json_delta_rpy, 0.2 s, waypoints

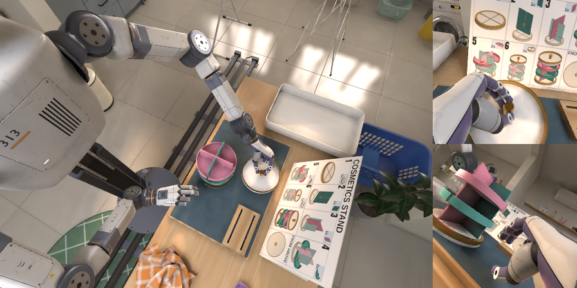R 369 78 58, 66 38 -65, 57 32 76, 50, tips 15 14 124, 24 79 126, 6 79 125, -10 40 66, -22 39 60. L 592 284 74, 23 -64 -73, -94 -34 0, 13, tips 14 -32 124, 24 -61 125, 6 -60 124, -9 -41 57, -21 -41 52. Camera 550 -33 922, -20 37 -91, 90 44 -1

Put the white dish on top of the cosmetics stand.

{"right": {"position": {"x": -0.1, "y": -0.1, "z": 0.0}, "rotation": {"roll": 0.2, "pitch": 0.1, "yaw": -0.2}, "grip": 0.51, "thumb": {"thumb_x": 0.3, "thumb_y": 0.7, "thumb_z": -0.2}, "index": {"index_x": 0.0, "index_y": -0.4, "index_z": -0.3}, "ring": {"ring_x": 0.0, "ring_y": 0.1, "ring_z": -0.1}, "little": {"little_x": 0.5, "little_y": 0.2, "little_z": 0.2}}, "left": {"position": {"x": 2.9, "y": -26.6, "z": 40.4}, "rotation": {"roll": 0.1, "pitch": 0.1, "yaw": 0.6}, "grip": 0.00, "thumb": {"thumb_x": 2.8, "thumb_y": -15.0, "thumb_z": -4.5}, "index": {"index_x": -1.9, "index_y": 7.1, "index_z": -2.0}, "middle": {"middle_x": -0.2, "middle_y": 5.1, "middle_z": -2.3}, "ring": {"ring_x": 0.0, "ring_y": -0.2, "ring_z": -0.6}, "little": {"little_x": 0.3, "little_y": -0.1, "little_z": -0.1}}}
